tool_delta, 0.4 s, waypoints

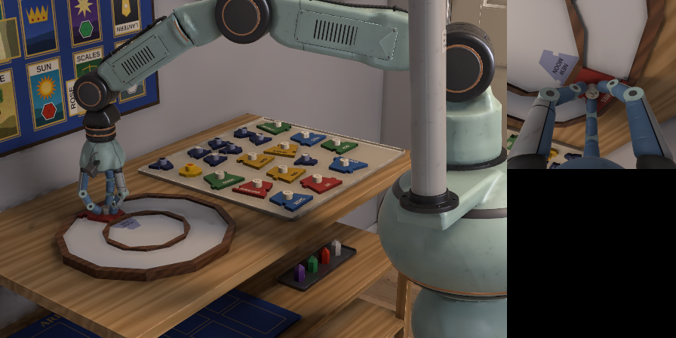R -314 671 1467, -1 100 0, -84 -1 55, 20, tips 0 -17 147, 17 9 147, -16 10 147. Base. Camera 707, 0 37 93, 100 1 0

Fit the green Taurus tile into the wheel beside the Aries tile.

R500500500500500500512t500492500i505502500m496503500 B500500500
